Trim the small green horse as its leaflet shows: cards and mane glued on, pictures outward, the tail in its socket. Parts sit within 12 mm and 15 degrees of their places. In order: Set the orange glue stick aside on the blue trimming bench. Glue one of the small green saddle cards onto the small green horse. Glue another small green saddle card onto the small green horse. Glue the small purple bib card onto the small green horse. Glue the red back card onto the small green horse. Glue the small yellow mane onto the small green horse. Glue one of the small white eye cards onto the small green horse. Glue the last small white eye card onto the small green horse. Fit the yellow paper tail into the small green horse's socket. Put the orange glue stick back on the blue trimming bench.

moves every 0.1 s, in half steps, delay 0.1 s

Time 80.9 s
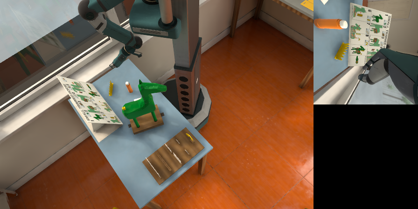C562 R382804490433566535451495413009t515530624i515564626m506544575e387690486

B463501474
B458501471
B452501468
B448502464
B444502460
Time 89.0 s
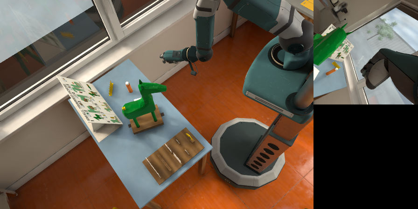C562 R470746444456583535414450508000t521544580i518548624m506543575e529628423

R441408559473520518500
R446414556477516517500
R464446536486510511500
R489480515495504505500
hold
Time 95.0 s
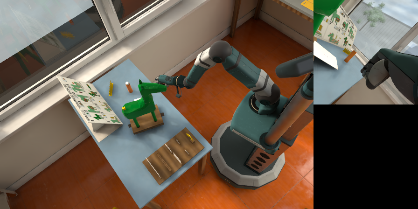C562 R451825456447582523425443532000t521544580i518548624m506543575e537717424

R408536449500486500500
R412534449500486500500
R421532451500488500500
R446536464498492502500
R469542480498496502500
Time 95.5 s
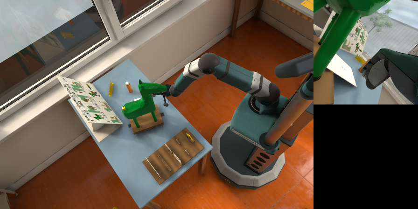C562 R430833444446582517421443523000t521544580i518548624m506543575e525730419

R488538490
R497532496
R500526498
R500518500
R502510500
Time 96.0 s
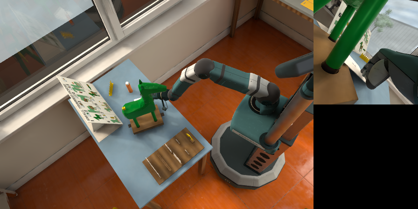C562 R425843442445582515421442522000t521544580i518548624m506543575e520739419

hold
R503502505i499501500
R506502511
R509502514500502500500
R510500518500504500500i499503501
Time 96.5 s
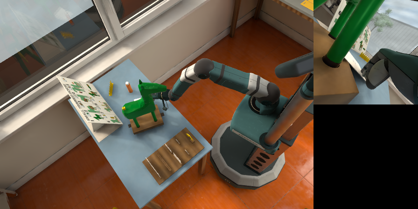C562 R426844443445582516422442523000t521544580i517549625m506543575e520740420

R510500520i500499500
R511500522500504500500
R513500524500504500500
R513500524500504500500
R513500522500504500500
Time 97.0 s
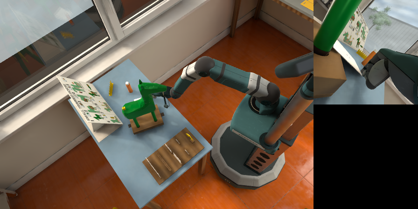C562 R430844449445582518422442526000t521544580i517548625m506543575e521740422

R510502518
R506502511500502500500
hold
R500500502
hold
R502496502
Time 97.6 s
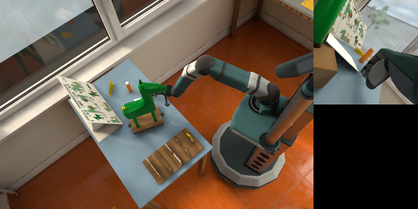C562 R431844452446582519423442527000t521544580i517548625m506543575e522739424

R514472507500502500500
R528444517500504500500
R548426525500506500500
R560428526500508498500
R540454518
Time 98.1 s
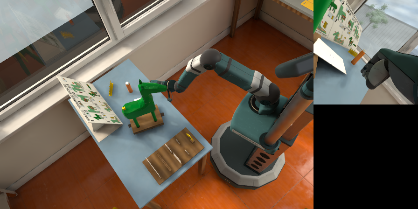C562 R439832456446582521424442530000t521544580i517548625m506543575e528729425

R514484507500502500500
hold
hold
hold
Rt500500508i499509502
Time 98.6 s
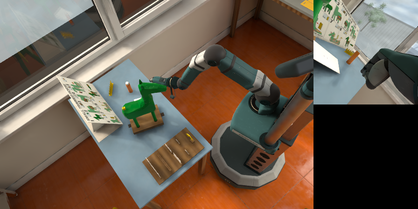C562 R443828458447582522424443532000t521544580i517548625m506543575e532723425

Rt498493527i497527504
Rt496470542i498546502
Rt494447534i498545498
Rt496451517i501532495
Rt498471502
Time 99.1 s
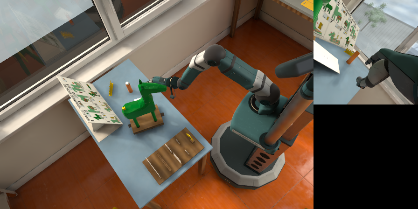C562 R443828458447582522424443532047t516508625i514596627m506543575e532723425

Rt500489498
Rt500496499
hold
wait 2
R535496503500502500500t500511501i500489500
R572492504500506500500
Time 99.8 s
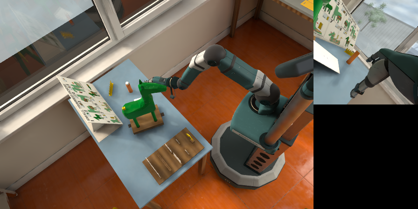C562 R444828458447582522424443532069t515488623i516602625m506543575e532723425

R590488502500506500500t500515501i500489500
R590488500500506500500t500512500i500490499
R587488499500508500500t500513500i500488500
R581488496500506500500t500513500i500488500
R549492498t500512500i500488500
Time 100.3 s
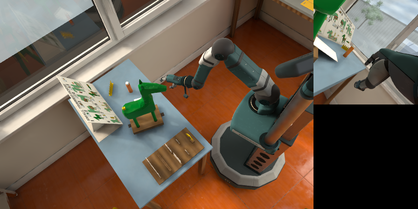C562 R465825458448582525427442536041t515507624i516583625m506543575e540715425

R516498501t500510500i500488500
R502502502500500498500t500509500i500488500
Rt500509500i500490500
Rt500510500i499495500
Rt500502499i500496499
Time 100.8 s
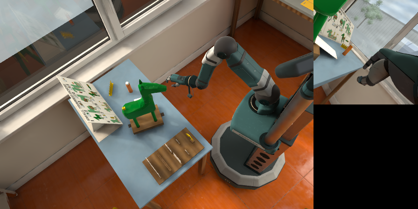C562 R471824457449582526427443537017t515523625i516566626m506543575e542712425

Rt501512497i502486496m500500497
Rt500503499i500496499m500500499
Rt501512497i501490497m500500498
R500498500t499499501i498507502m500500502
R500492500t500503500i500498500m500501500
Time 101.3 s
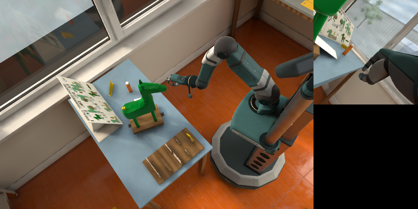C562 R471824457449582526427443537000t516535622i517554623m506543573e542712425

R500480500t499494502i499508502m500500501e500482500
R500468500t499497501e496468501
R500458500m500500501e498458500
R500450500t500499501e505452497
R500448500e507450496
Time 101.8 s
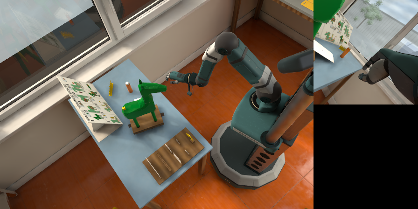C562 R471816457449582526427443537006t515531624i516562625m506544574e543706425

R500454500e504456499
R500460500e500460500
R500460500e500460500
R500462500e498462500
R500462500e498462500
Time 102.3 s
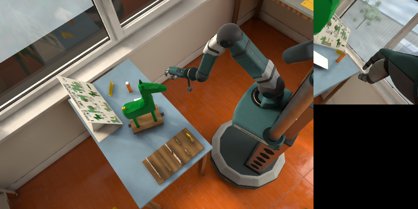C562 R471805457449582526427443537007t515531625i516562625m506544574e544693425

R500460500e500460500
R500458500e500460500
R502458500e500458500
R500458502e500460500
R500460502e498462500
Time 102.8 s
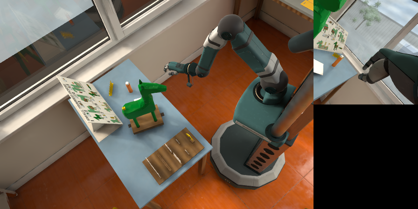C562 R471792457449582526427443537007t515531625i516562625m506544574e544682425

R500462500e498462500
R500464500e496462501
R500468500e493468504
R500480500e493478504
R500492500
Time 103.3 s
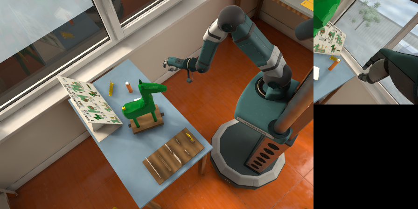C562 R471783457449582526427443537007t515531625i516562625m506544574e543672425

hold
hold
hold
hold
B500500499
B500500494
